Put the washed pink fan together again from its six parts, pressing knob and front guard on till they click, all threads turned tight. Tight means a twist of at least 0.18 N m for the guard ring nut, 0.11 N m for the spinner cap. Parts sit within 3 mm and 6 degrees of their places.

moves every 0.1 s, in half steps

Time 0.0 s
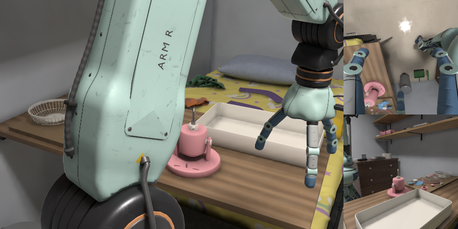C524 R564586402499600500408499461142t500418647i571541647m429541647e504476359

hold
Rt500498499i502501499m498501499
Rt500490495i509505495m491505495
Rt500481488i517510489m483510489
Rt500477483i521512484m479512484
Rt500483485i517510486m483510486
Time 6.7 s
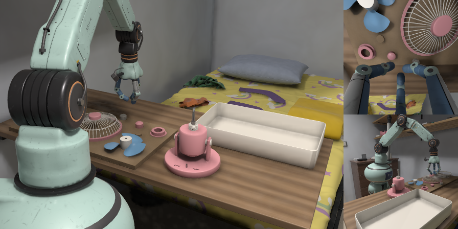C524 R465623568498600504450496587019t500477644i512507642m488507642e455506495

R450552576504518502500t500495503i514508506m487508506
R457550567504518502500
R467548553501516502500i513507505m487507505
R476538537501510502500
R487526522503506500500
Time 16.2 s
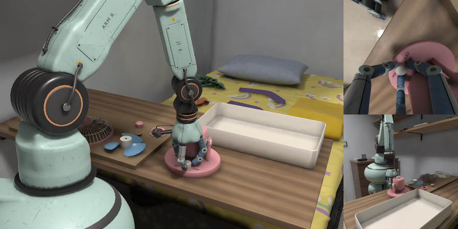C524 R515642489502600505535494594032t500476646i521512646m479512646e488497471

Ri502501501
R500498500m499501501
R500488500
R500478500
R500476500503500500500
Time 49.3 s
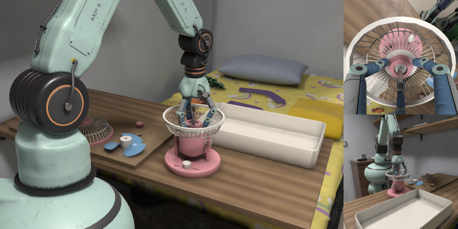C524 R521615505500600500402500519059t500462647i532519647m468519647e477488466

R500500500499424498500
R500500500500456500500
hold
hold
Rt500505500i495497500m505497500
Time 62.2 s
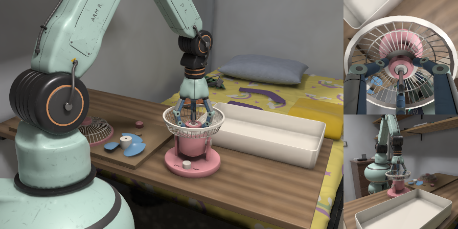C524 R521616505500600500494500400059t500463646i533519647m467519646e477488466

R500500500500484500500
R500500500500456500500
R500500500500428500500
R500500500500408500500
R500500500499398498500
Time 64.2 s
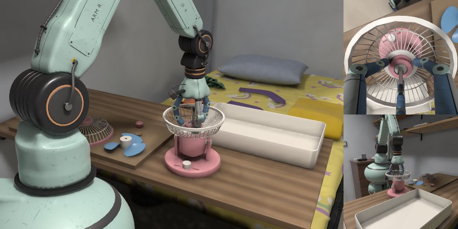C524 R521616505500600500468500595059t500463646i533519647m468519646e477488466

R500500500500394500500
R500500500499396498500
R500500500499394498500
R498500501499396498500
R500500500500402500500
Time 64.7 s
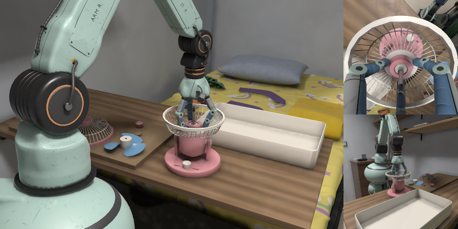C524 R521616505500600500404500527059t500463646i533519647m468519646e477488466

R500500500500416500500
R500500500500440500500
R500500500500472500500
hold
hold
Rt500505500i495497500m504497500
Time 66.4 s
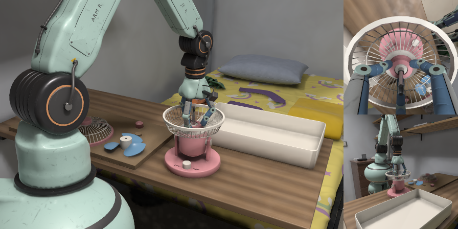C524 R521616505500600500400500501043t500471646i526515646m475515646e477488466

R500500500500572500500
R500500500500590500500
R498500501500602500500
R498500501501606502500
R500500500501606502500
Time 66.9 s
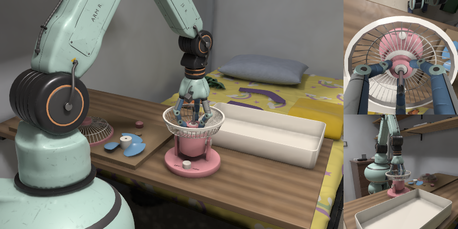C524 R521616505500600500437500578043t500471646i526515646m475515646e477488466

R500502500501606502500
R498502501500606500500
R498502501500604500500
R500502503501606502500
R500502503503606500500
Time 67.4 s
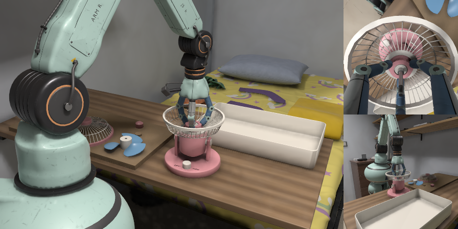C524 R521616505500600500530500596043t500471646i526515646m474514646e477488467

R501502502503604500500
R501504502501606502500
R501504502501604502500
R501504502500606500500
R501504502500604500500
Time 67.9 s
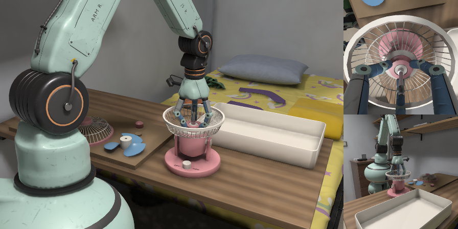C524 R521617505500600499596500529043t500471646i526515646m474514646e477488467

R501504502503606500500
R501504502503606500500
R501504502500604500500
R501506502500606500500
R501506502502606499500
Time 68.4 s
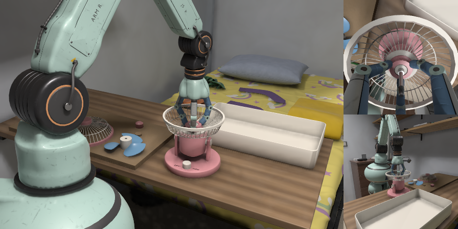C524 R521617505500600500577500436043t500471646i525515646m474514646e477488467

R501506502502606499500m522490490
R501506502501604502500
R501506502501596502500
R503506500500586500500m520487491
R503506500500562500500i475490489
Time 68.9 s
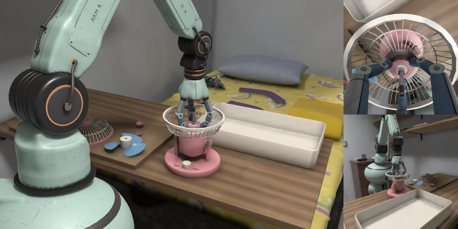C524 R520617505500600500502500400043t500471646i529512646m478518645e477488467

R503506500500530500500i473493489m516484491
Ri471494489m514482492
hold
R504506499500504500500
Ri472494489m515482491
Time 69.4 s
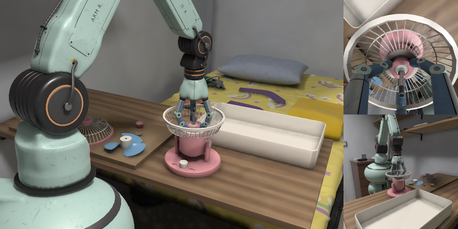C524 R520617505500600500494500400043t500472646i528514646m477517646e477488467

R503506500
hold
hold
hold
hold
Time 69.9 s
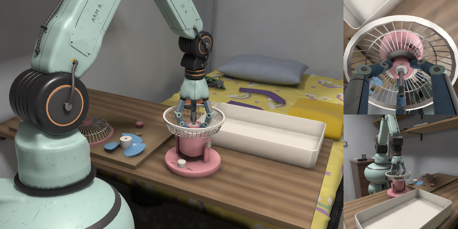C524 R521617505500600500494500400043t500472646i526516646m474515646e477488467

hold
hold
Ri475489489m519486491
hold
hold
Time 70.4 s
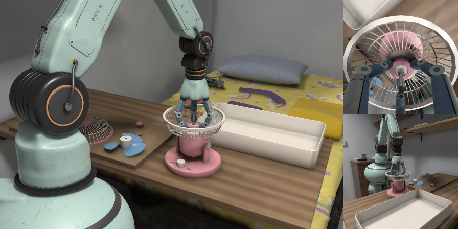C524 R521617505500600500493500400043t500472646i525517646m473514646e477488467

hold
Ri477488490m520488492
hold
Rt500512495i482491493m516491494
Rt500504498i494497498m506497498
Rt500499500i501500500m499500500
Rt500497500i502501500m497501500
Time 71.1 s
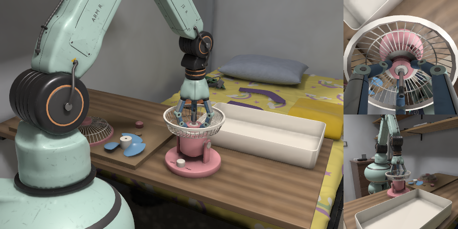C524 R521617505500600500493500400046t500470646i527518646m472515646e478489467

Rt500495500i504502500m496502500
Rt500492500i505502500m494504500
Rt500494501i507502501m497503501
Ri504501501
R500498500i502500501
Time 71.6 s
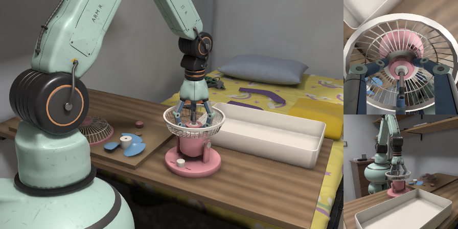C524 R521617505500600500493500400059t500463647i533520647m468518646e478489467

R500484500
R500464500i500499500
R499446498
R497436500500498500500t500501500i499499500m501500500
R486432505500492500500t500506499i493496498m507496498
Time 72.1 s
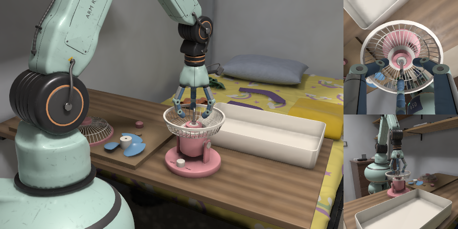C524 R520605505500600500495500400058t500463647i533519647m468518647e473484462

R471434509499486498500t500501500i499499500m501499500
R452442515499476498500t500501500i499500500
R436452521498468501500m498501501
R428474524498464501500t500499500
R423494528500462500500
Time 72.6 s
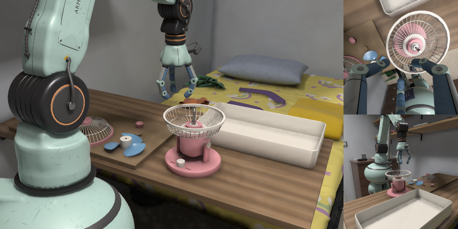C524 R505593511501600500522500402055t500465647i530518647m469517647e461478456

R423516528501462502500
R426532525500464503500
R430544524498464501500
R436552524500464500500
R442560522501464502500
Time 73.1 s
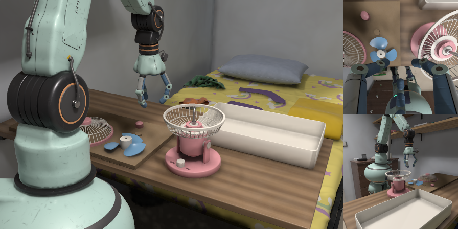C524 R486603517501600499553499415055t500464647i530518647m469517647e457479461

R445564519501462502500
R449568518501462502500
R452570518500464500500
R454572517500464500500
R455570516501464502500
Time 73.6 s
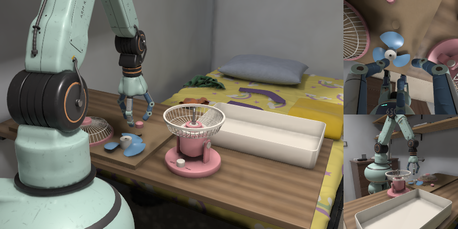C524 R473622522500600499579499439055t500464647i530518647m469517647e456486474

R461566513501468502500
R470556511500472500500
R478542509500480500500
R486528505501486502500
R494514502
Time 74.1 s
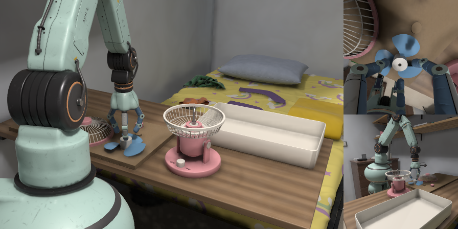C524 R466634524500600500590500456055t500464647i530518647m469517647e455494484

R497504500
hold
hold
R500512500
R499524498
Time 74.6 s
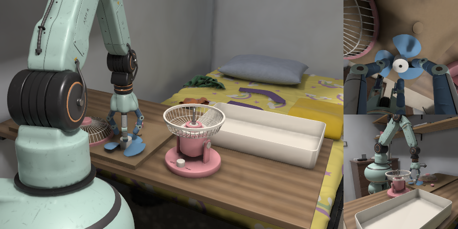C524 R466636524500600500590500456055t500464647i530518647m469517647e456495485

R499526498
R500522500
R500514500
hold
hold
Rt500505500i496497500m505498500
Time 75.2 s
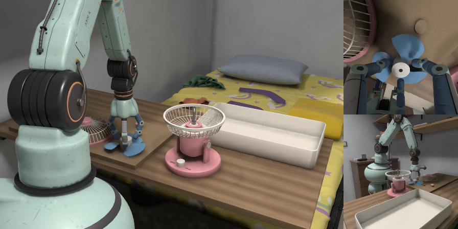C524 R466640524500600500590500456055t500464647i530518647m469517647e456498488

hold
Rt500505500i496497500m505497500
Rt500505500i496498500m505497500
Rt500505500i496498500m504497500
Rt500505500i496498500m505497500
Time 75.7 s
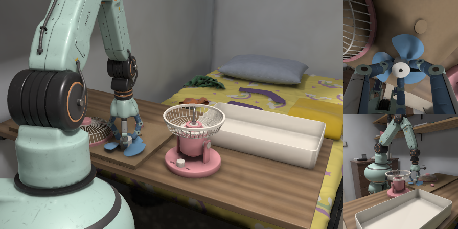C524 R466640524500600500590500456040t500472647i524514647m476514647e456498488

Rt500505500i496498500m505497500
Rt500505500i496498500m505497500
Rt500503499i495497498m505497498
Rt500509496i488493494m512493494
Rt500515493i480488490m519489489
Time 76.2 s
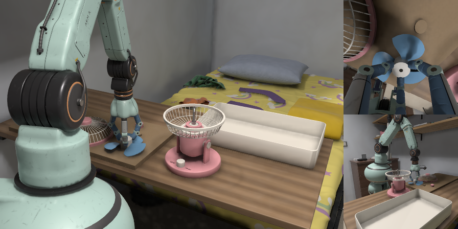C524 R466640524500600500590500456033t500476647i522513646m479511647e456498488

Rt500516492i480488489m520489488
R500498500t500515493m520489489
R500488500m519490490
R500478500
R500474500
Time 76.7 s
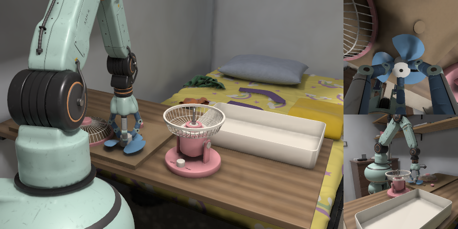C524 R466637524500600500590500456032t500476646i522512646m480511646e456496486

R500476500
hold
R500496500
hold
hold
R500484500500494500500
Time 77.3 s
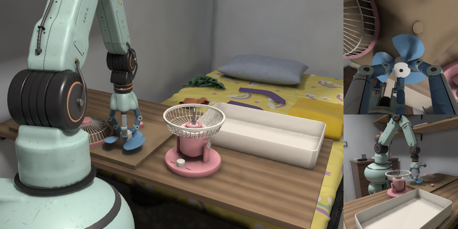C524 R466634524500600500590500456032t500476646i522512646m480511646e455494484

R502466499500486500500
R505446496502478499500
R509432495500472500500
R516420494499466498500
R523416493499464498500
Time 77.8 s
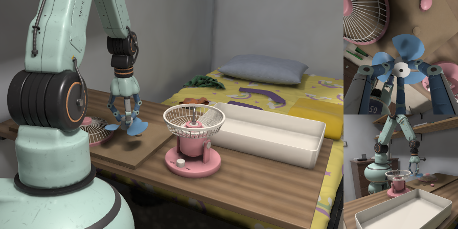C524 R468619523500600500597500477032t500476646i522512646m480511646e454485473

R530416489500464500500
R539418487500464500500
R548426482499464498500
R557434480499464498500
R567440479497462500500
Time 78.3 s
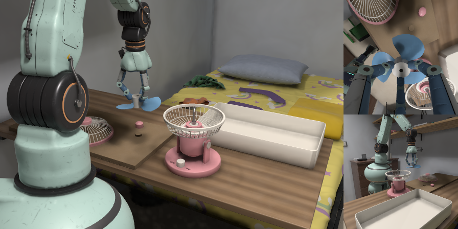C524 R479598519500600501599500511032t500476646i522512646m480511646e453477458

R574448475497462500500
R578460474499462498500
R580468473499462498500
R581478471499464498500
R584486471499464498500
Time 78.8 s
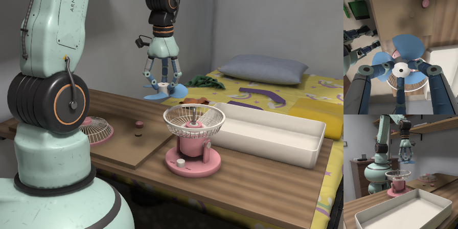C524 R500587512500600500590500544032t500476646i522512646m480511646e457476453

R584496471499464498500
R583504473499464498500
R571514475499474498500
R554522482500486497500
R532526491
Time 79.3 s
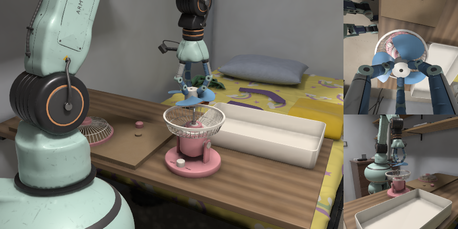C524 R520590505500600500575500566032t500476646i522512646m480511646e466478455

R510522496500498500500i479489489m519491490
R500514500
hold
hold
hold
R500502500
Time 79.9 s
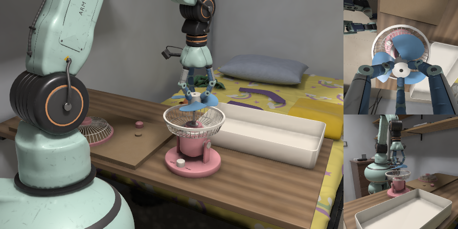C524 R521593505500600500574500567032t500476646i522512646m480511646e468480457

R500506500
R500510500
R500512500
R500512500
R500512500
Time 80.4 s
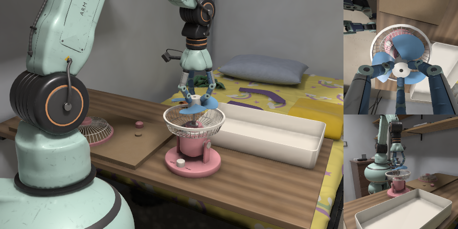C524 R521595505500600500574500567032t500476646i522512646m480511646e469480458

hold
hold
hold
R500512500
R500526500
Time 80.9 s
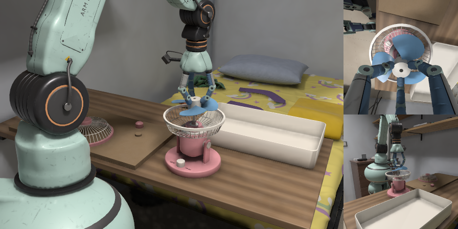C524 R521597505500600500574500567032t500476646i522512646m480511646e470481458

R500536500
R500538500
R500534500
R500526500
R500514500
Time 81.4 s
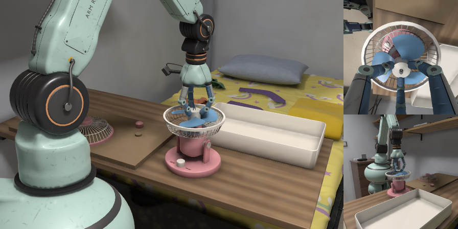C524 R521606505500600500574500567032t500476646i522512646m480511646e473484462

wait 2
Rt500511496i484491493m515494494
Rt500504499i495497498m505498498
Rt500499500i501500500m499500500
Rt500497500i503501500m497501500
Rt500495500i504502500m496502500
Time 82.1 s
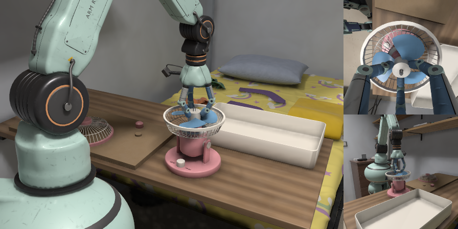C524 R521606505500600500574500567037t500474646i524514646m478513646e473484462

Rt500493500i505503500m493504500
hold
Rm497502500
R500498500m499501500
R500482500
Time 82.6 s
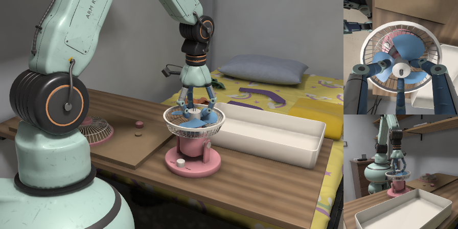C524 R521606505500600500574500567049t500468646i528516646m472516646e473484462

R498466501
R492454509500496500500t500504499i494497498m506497498
R482452521500490500500t500502500i497499500m502499500
R469460538500480500500t500505499i493496498m507496498
R458472553500472500500t500499501i502501501m499501501
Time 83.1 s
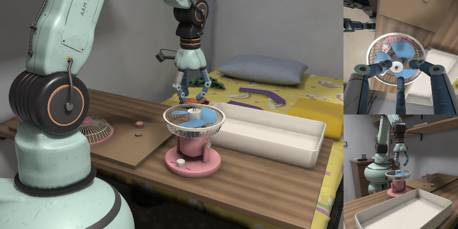C524 R516595511500600500567500575039t500471646i523514645m477514645e468481459

R452488561500466500500t500505499i494496498m507496498
R448500562500464500500t500499501i503501501m497502501
R448510565500462500500i502501501
R449516563500462500500
R451524562500464500500m498501501
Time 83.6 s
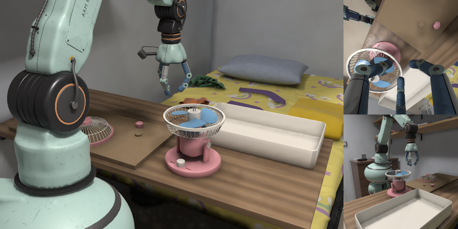C524 R503596528500600499538500593043t500471647i525515646m475515646e464483466

R451528559501464502500
R452534558501464502500
R454540557501462502500
R457544554500462500500
R458546553502464499500
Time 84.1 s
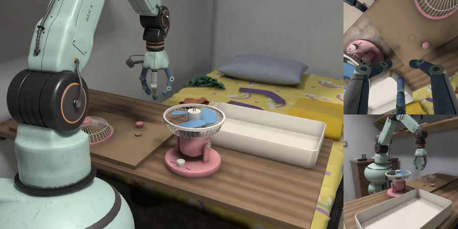C524 R490607543500600499504501600044t500471647i526515646m474515647e462490478

R460552551502464499500
R462554547501464502500
R463558546501464502500
R466558543502464499500
R466564540500462500500
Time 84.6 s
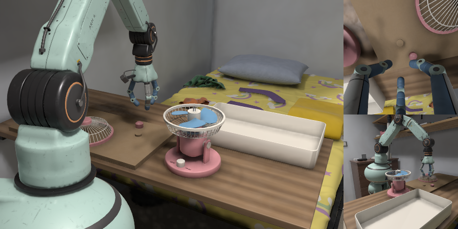C524 R480622555501600500470501595044t500471647i526515646m474515647e461502490

R469564538501464502500
R475560532503468500500
R478552527502472499500
R485540519500480500500
R491526511500486500500
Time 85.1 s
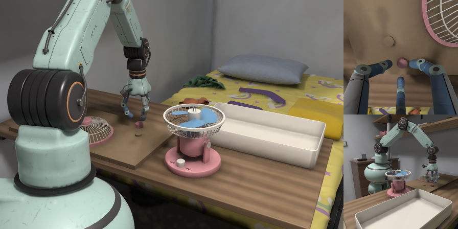C524 R474636562500600500447500585044t500471647i526515646m474515647e459513500

R495514507
R498504501
hold
hold
R501510502
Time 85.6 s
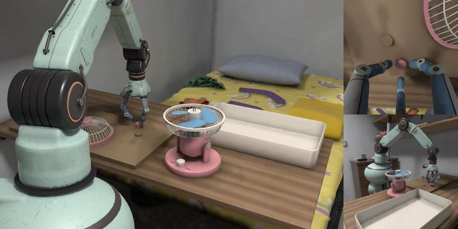C524 R474637563500600500445500584044t500471647i526515646m474515647e459515500

R503520503
R503524503
R501524502
R500522503
R500520503
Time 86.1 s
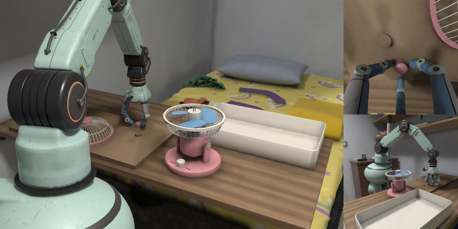C524 R474643564500600500445500584044t500471647i526515646m474515647e460519503

R500512500
hold
hold
Rt500505500i496498500m505497500
hold
Rt500505500i496498500
